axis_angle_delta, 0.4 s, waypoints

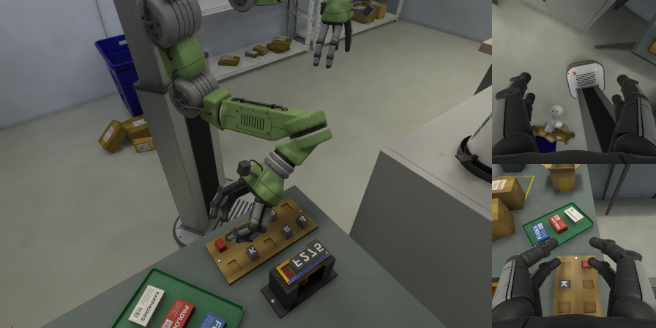R 277 -434 915, -44 -66 -61, -83 56 0, 47, tips 18 -31 146, 18 32 146, -18 31 146, -18 -31 147. L 360 140 1049, 5 -7 -100, -20 -98 6, 126, tips 18 74 147, 18 -74 147, -18 -74 147, -18 74 147. Base. Camera 464 -723 1416, -31 65 -69, 92 39 -5

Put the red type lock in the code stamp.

right position: -3.8 0.5 -6.0; rotation: -0.84 0.54 0.04 0.9; gripper: 4.7; thumb: 0.0 0.0 0.0; index: 0.0 0.0 0.0; middle: 0.0 0.0 0.0; ring: 0.0 0.0 -0.1
left position: 0.1 0.0 0.0; rotation: -0.02 -1.00 -0.01 0.1
base: 0.0 0.0 0.0
